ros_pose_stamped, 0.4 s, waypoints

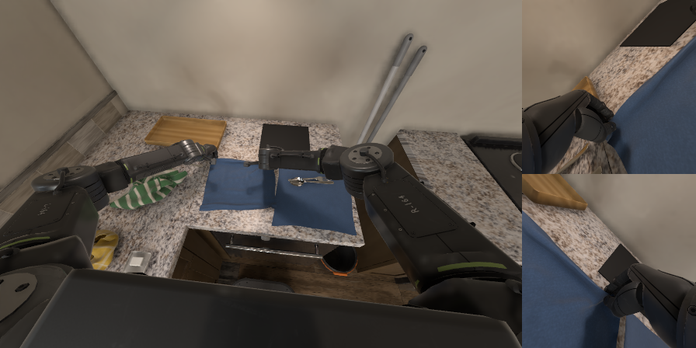R 615 39 931, 8 0 -100, 100 5 8, 0, tips 12 42 100, 18 46 105, 4 48 105, -10 40 102, -23 42 92. L 616 272 932, 8 -1 -100, -99 10 -8, 0, tips 13 -40 102, 19 -49 106, 4 -45 104, -11 -40 102, -23 -42 92. Base. Head 6 54. Camera 128 9 1541, 58 6 -81, 10 -100 0
right_pose: {position: {x: 0.6152, y: 0.0392, z: 0.9312}, orientation: {x: 0.689, y: 0.723, z: 0.030, w: 0.029}}
right_gripper: {position: 0.0000}
right_thumb: {thumb_x: 0.0116, thumb_y: 0.0420, thumb_z: 0.1005}
right_index: {index_x: 0.0181, index_y: 0.0457, index_z: 0.1053}
right_middle: {middle_x: 0.0039, middle_y: 0.0475, middle_z: 0.1050}
right_ring: {ring_x: -0.0103, ring_y: 0.0401, ring_z: 0.1025}
right_little: {little_x: -0.0232, little_y: 0.0419, little_z: 0.0918}
left_pose: {position: {x: 0.6161, y: 0.2718, z: 0.9315}, orientation: {x: -0.669, y: 0.742, z: -0.032, w: 0.026}}
left_gripper: {position: 0.0000}
left_thumb: {thumb_x: 0.0132, thumb_y: -0.0401, thumb_z: 0.1015}
left_index: {index_x: 0.0188, index_y: -0.0485, index_z: 0.1058}
left_middle: {middle_x: 0.0035, middle_y: -0.0446, middle_z: 0.1043}
left_ring: {ring_x: -0.0106, ring_y: -0.0405, ring_z: 0.1024}
left_little: {little_x: -0.0234, little_y: -0.0419, little_z: 0.0919}
base: {forward: 0.0000, left: 0.0000, turn_left: 0.000}
head: {pan: 0.100, tilt: 0.948}

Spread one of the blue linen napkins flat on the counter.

right_pose: {position: {x: 0.6158, y: 0.0397, z: 0.9301}, orientation: {x: 0.689, y: 0.723, z: 0.030, w: 0.029}}
right_thumb: {thumb_x: 0.0166, thumb_y: 0.0640, thumb_z: 0.0856}
right_index: {index_x: 0.0162, index_y: 0.0268, index_z: 0.0957}
right_middle: {middle_x: 0.0042, middle_y: 0.0365, middle_z: 0.0998}
right_ring: {ring_x: -0.0103, ring_y: 0.0400, ring_z: 0.1025}
left_pose: {position: {x: 0.6163, y: 0.2718, z: 0.9288}, orientation: {x: -0.669, y: 0.742, z: -0.032, w: 0.026}}
left_thumb: {thumb_x: 0.0174, thumb_y: -0.0650, thumb_z: 0.0854}
left_index: {index_x: 0.0163, index_y: -0.0277, index_z: 0.0961}
left_middle: {middle_x: 0.0039, middle_y: -0.0369, middle_z: 0.1000}
left_ring: {ring_x: -0.0106, ring_y: -0.0404, ring_z: 0.1024}
left_little: {little_x: -0.0233, little_y: -0.0418, little_z: 0.0919}
base: {forward: 0.0002, left: 0.0000, turn_left: 0.000}
